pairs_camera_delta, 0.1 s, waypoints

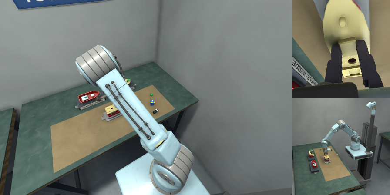R -205 44 819, 0 68 74, 50 64 -59, 21. Base. Camera 714, 0 -67 -74

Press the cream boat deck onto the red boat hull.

position x=+0 y=+9 z=+10 grip=-20 | base forward=+0 left=+0 turn_left=+0.0
